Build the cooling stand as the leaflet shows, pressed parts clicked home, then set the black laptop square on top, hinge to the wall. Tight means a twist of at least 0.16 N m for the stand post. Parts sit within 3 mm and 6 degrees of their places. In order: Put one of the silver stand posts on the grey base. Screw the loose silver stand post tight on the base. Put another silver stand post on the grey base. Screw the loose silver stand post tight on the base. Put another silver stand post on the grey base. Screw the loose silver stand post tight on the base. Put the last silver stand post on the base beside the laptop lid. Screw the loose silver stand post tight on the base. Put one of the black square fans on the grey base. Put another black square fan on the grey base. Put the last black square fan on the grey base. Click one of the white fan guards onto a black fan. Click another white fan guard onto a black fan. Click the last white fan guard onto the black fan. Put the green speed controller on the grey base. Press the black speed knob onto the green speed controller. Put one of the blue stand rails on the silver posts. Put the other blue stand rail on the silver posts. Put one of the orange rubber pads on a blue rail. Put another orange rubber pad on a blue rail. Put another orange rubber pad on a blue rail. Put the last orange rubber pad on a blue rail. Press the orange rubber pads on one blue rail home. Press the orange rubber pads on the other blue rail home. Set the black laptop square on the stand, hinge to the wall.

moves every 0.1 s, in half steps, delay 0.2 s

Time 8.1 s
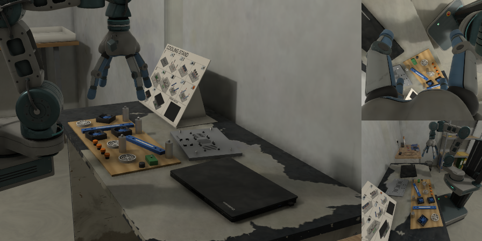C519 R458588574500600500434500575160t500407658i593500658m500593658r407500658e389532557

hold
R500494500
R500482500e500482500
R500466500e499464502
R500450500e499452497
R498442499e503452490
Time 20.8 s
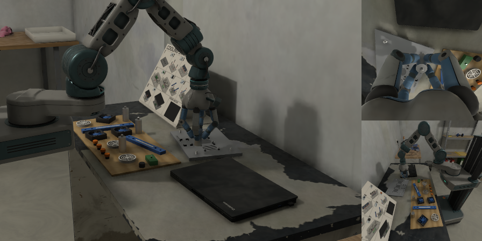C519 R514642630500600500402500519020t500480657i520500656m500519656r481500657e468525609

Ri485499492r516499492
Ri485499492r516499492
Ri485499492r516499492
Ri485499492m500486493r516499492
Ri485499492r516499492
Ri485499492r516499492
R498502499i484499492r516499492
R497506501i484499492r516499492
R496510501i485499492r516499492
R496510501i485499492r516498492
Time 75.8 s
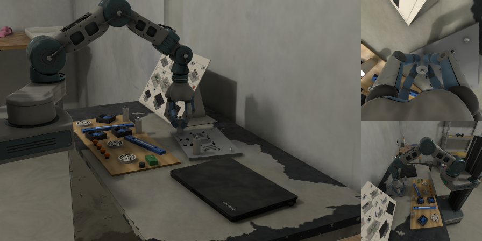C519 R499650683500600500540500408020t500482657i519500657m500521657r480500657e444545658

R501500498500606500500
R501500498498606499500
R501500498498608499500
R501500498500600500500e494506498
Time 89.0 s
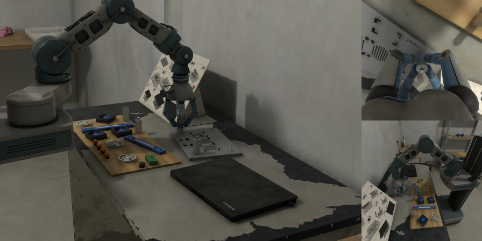C519 R499650682500600499511501599020t500481656i520500656m500520656r481500656e446542658

R501498503501608498500
R501498503500608500500
R502498501500608500500e494508500
R502498501500610500500
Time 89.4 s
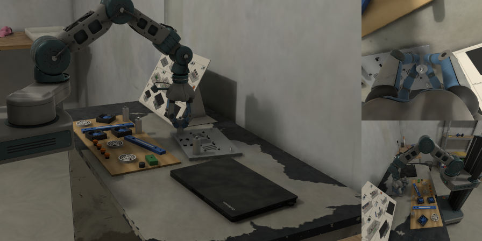C519 R499650682500600499578500562020t500480656i520500656m500520656r481500656e446543658

R502498501501610498500
R502498501501608498500
R502498501501608498500
R502498501500610500500e494512500
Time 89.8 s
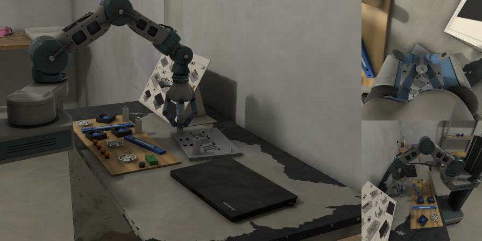C519 R499650682500600500599500489020t500480656i520500656m500520656r481500656e445544658

R502498501500610500500
R502498501501608498500
R502498501501608498500
R502498501500610500500
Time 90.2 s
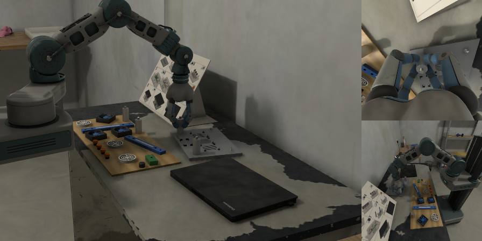C519 R499650682500600500562500422020t500481656i520500656m500520656r481500656e444545658

R502498501500610500500
R502498501500608500500
R502498501499608497500e493506502
R502498501499610497500
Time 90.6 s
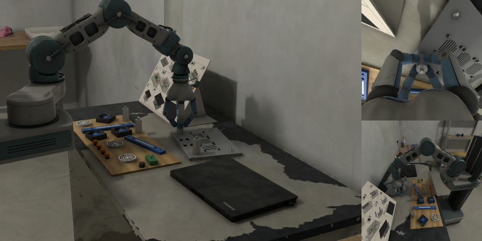C519 R499650682499600500489500401020t500481655i520500656m500520656r481500656e444546658

R500498500501610498500
R500498500500602500500
R500498500500564500500
R500498500500526500500
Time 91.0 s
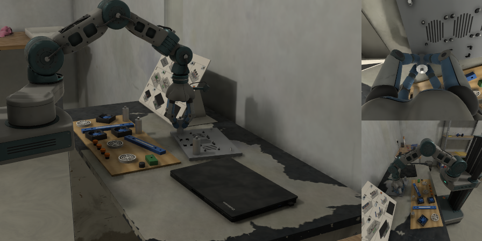C519 R499650682500600500423500437020t500481655i520500656m500520656r481500656e443547658

hold
Rt500507497r515500492
hold
hold
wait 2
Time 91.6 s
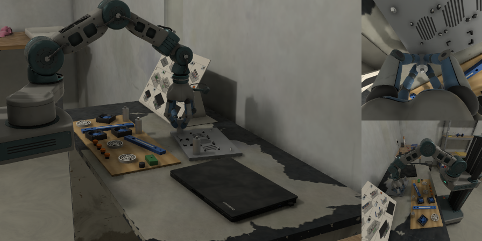C519 R499650682500600500416500446020t500481656i520500656m500520656r481500656e443547658

hold
R500496500500494500500t500503498i492500496m500492496r508500496
R500496500500482500500t500501500i499500500m500501500r499500500
R500496500500448500500t500498500i502500500m500502500r498500500e496504501
R500498500500412500500t500497500i503500500m500503500r497500500
R500500500500394500500
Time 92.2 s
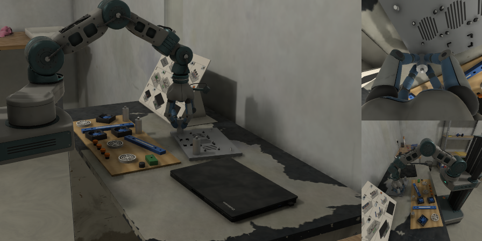C519 R499650682500600500426500432024t500480656i521500657m500522657r479500656e443547658

R500500500500392500500
R501500498500392500500t500498500i502500500m500502500r498500500
R498500499499390502500m500501500
R500500500499390502500t500498501i502500500m500501500r498500500e502502501
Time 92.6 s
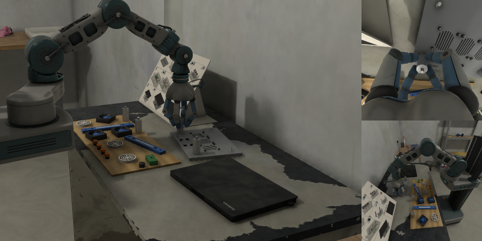C519 R499650682501600500494500400028t500477656i524500657m500524656r477500656e443546658

R500500500499392502500m500501501r498500501
R498498499502392501500t500498501i502500501m500502501r498500501
R501500498502392501500r498500501
R503500499500390500500
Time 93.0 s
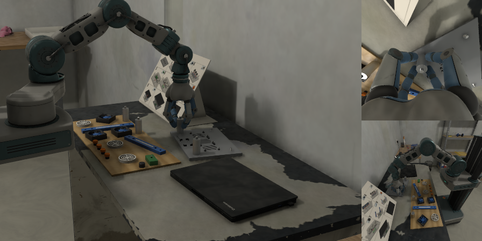C519 R499650683500600500567500426032t500475657i526500657m500526657r475500657e444545658

R500500500500390500500
R500498500499392502500t500499501e500500500
R500498500499392502500
R500500500500392500500
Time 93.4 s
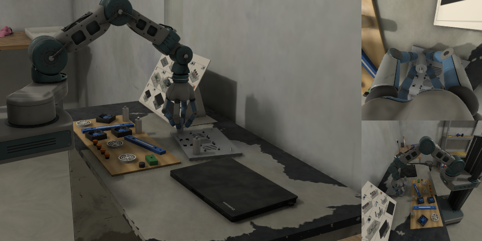C519 R499650682500600500600500495034t500474657i527500658m500526657r474500657e445544658

R500500500500392500500
R500500500500392500500
R500500500500390500500
R500500500500390500500
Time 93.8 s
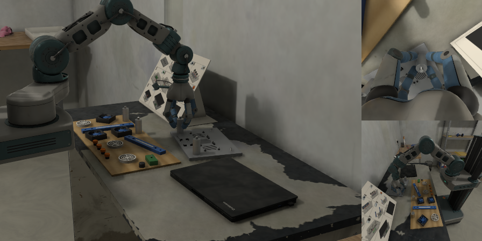C519 R499649682500600500574500567035t500473658i527500658m500526657r474500657e446543658

R500500500500392500500e500500500
R500498500499392502500
R500498500499392502500
R500500500500390500500
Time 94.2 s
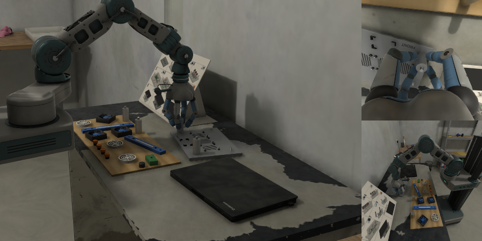C519 R499649682500600500505500600035t500473658i527500658m500526657r474500657e446542658

R500500500500390500500
R500498500500392500500
R500500500500392500500e502498501
R501500498500392500500
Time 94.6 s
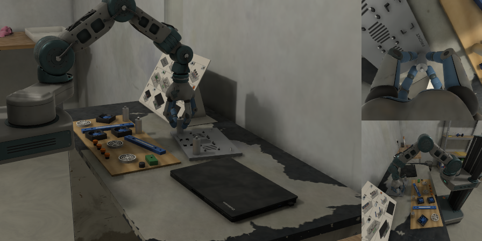C519 R499649683500600500433500574035t500473658i527500658m500526657r474500657e448540658

R498500499500390500500
R500500500500390500500
R500500500500398500500
R500498500500436500500
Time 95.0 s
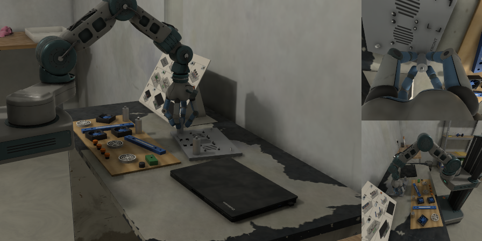C519 R499649682500600499400500504035t500473658i527500658m500526657r474500657e449539658

R500498500500476500500
R500500500
hold
hold
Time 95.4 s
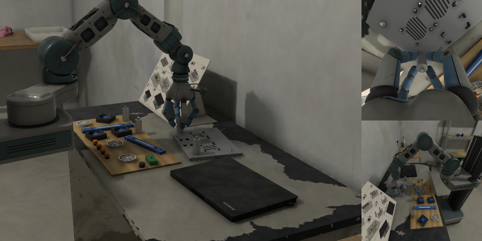C519 R499649682500600499403500475035t500473658i527500658m500526657r474500657e449538657

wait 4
R500500500500506500500t500512500i489500500m500489500r511500500
R500502500500518500500t500504498i495500498m500495498r504500498
R500502500500552500500t500504500i496500500m500496500r503500500e495508503
R500500500500586500500t500503499i497500499m500497499r502500499
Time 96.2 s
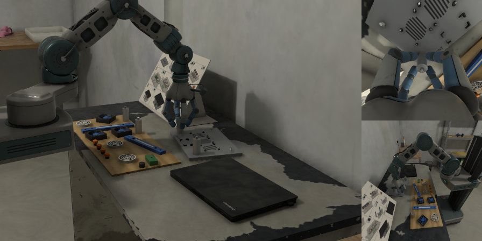C519 R499649682500600499402500479025t500478658i523500658m500522658r478500658e449539657

R500500500500604500500t500508498i490500497m500490497r510500497
R500500500500608500500t500512495i483500492m500484492r516500493
R500500500500610500500t500513493i481500490m500481490r518500491
R500500500500610500500t500512494r517500492e491512501
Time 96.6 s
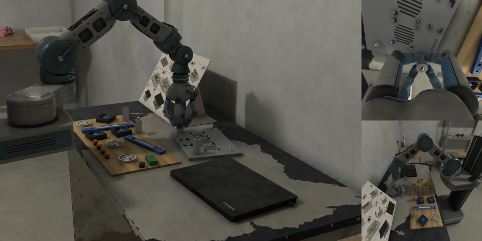C519 R499650682500600500408500539021t500480657i521500658m500521657r480500657e448540658

R500500500500608500500m500482491r516500492
R500498500499608497500
R500498500498608499500
R499498502500610500500
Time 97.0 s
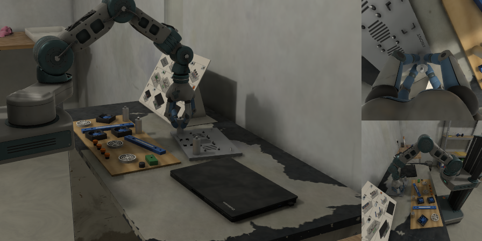C519 R499650682500600500462500593020t500481657i520500657m500520657r481500657e447542658

R499500502500610500500
R499500502501608498500
R501498503501608498500e491510501
R501498503500608500500
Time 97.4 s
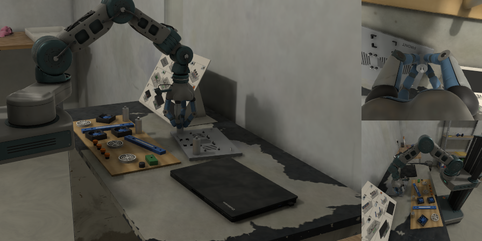C519 R499650682500600499539501592020t500481657i520500657m500520657r481500657e446542658

R501500503500608500500
R501500503501610498500
R502498501501610498500
R502500501500608500500
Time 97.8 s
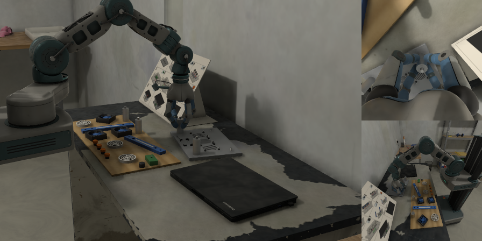C519 R499650682500600499593501538020t500481657i520500657m500520657r481500657e445544658

R502500501500608500500
R502500501501608498500e494508500
R502500501501610498500
R502500501501610498500
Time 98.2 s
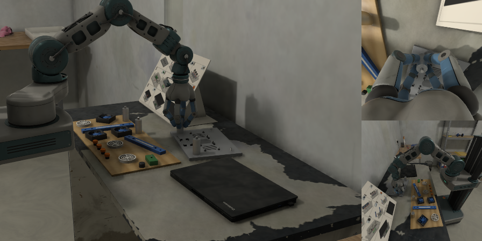C519 R499650682499600499592500461020t500481657i520500657m500520657r481500657e444544658

R502500501500610500500
R502500501500608500500
R502500501500608500500e494512500
R502500501501608498500
